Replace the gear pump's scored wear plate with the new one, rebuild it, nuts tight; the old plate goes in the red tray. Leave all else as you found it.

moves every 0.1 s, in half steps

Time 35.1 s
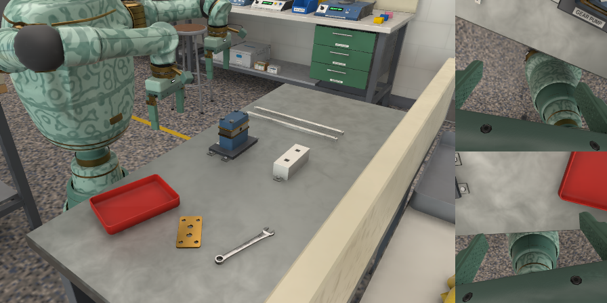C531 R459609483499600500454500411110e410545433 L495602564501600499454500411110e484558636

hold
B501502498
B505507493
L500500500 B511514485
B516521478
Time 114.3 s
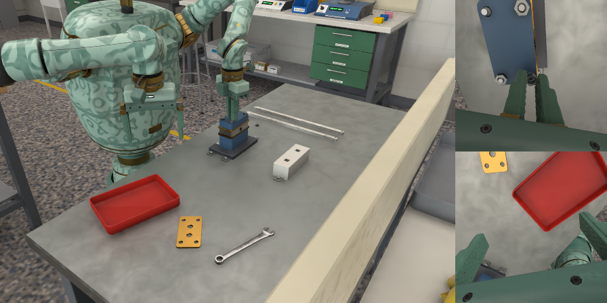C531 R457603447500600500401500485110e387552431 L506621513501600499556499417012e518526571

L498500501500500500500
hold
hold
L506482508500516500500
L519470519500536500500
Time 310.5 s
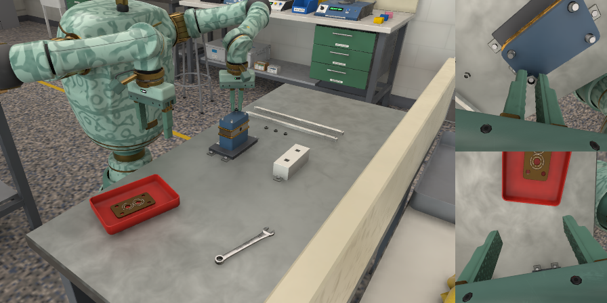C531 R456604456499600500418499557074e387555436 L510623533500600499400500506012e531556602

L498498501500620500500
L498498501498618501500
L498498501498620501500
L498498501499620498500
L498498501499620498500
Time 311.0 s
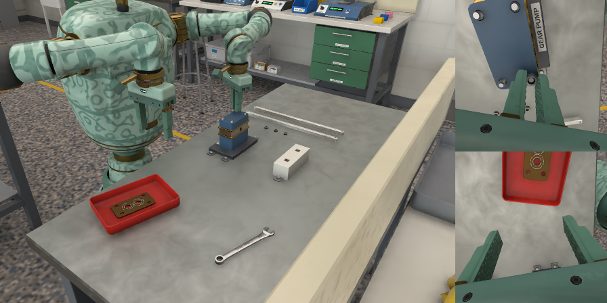C531 R456604456499600500418499557074e387555436 L510623533500600499462501593012e532566603

L498498501500620500500
L498498501498620501500e502544499
L498498501498620501500
L498498501497618499500
L498498501499620498500
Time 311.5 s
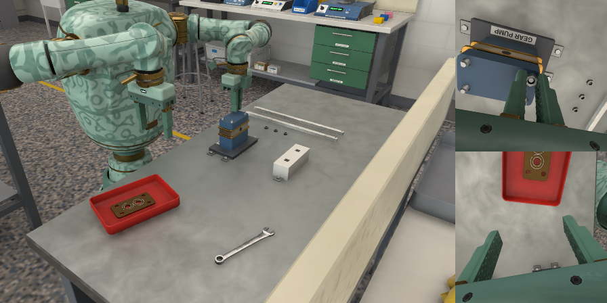C531 R456604456499600500418499557074e387555436 L510623533500600499567501574012e533576602

L498498501500620500500
L498498501500620500500
L498498501500618500500
L499498503500618500500e495544494
L499498503500620500500
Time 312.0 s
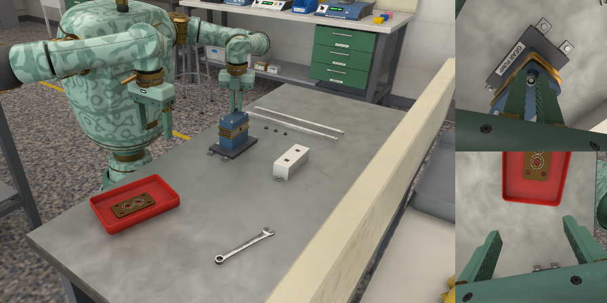C531 R456604455499600500418499557074e387555436 L510623533500600500596500472012e532586601

L499498503498620501500
L499498503498620501500
L499498503500620500500
L499498503500612500500e486538487
L498498501500570500500
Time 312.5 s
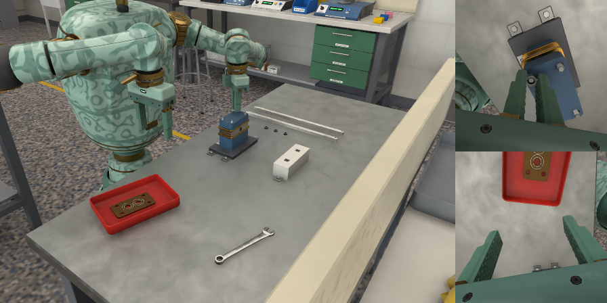C531 R456604455499600500418499557074e387555436 L510623534500600500523500403012e529597598

hold
hold
hold
hold
L499500503500500500500
L499498503500500500513
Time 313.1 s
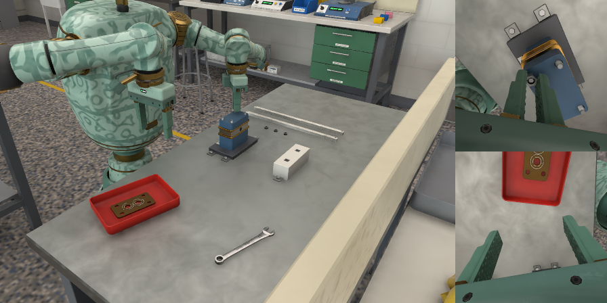C531 R456604456499600500418499557074e387555436 L510623534500600499518499402015e528598598

L499498503500496500500
L499500503500470500500
L500500500500424500500
L500498500500392500500
L498498501500382500500e509464509
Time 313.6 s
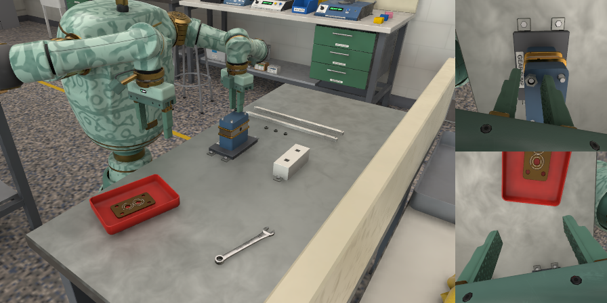C531 R456604456499600500418499557074e387555436 L510623534500600499571499430025e530593599

L498498501500380500500
L498498501500380500500
L500498500500380500500
L500498500500382500500
L500498500498382501500e505470509
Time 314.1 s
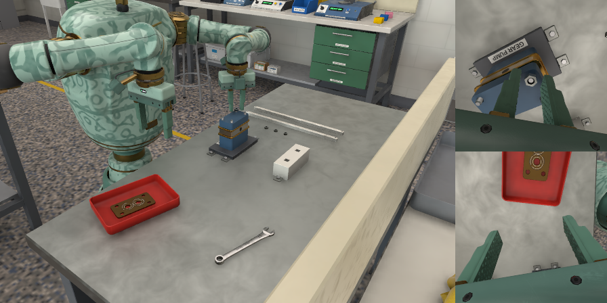C531 R456604456499600500418499557074e387555436 L510623533500600499594500533025e532582601

L498500501498380501500
L498500501500382500500
L498498501500382500500
L498498501501380502500
L500498500501380502500
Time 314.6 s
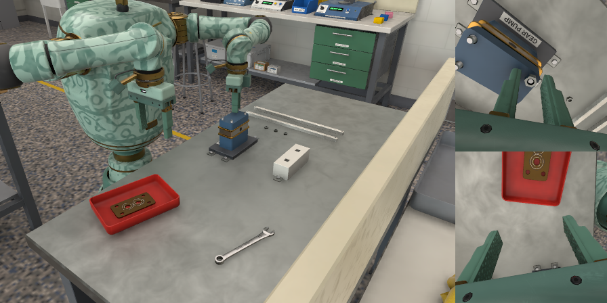C531 R456604456499600500418499557074e387555436 L510623534500600499511501599025e533573603

L500498500500382500500
L498498501500382500500
L498498501501380502500
L498498501501380502500
L500498500503382501500
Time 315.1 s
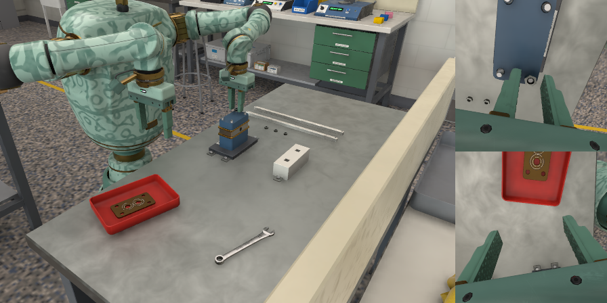C531 R456604456499600500418499557074e387555436 L510623533500600499416501554025e532563603

L500498500503382501500
L498498501500380500500
L498500501500380500500
L498500501500382500500
L500498500500382500500
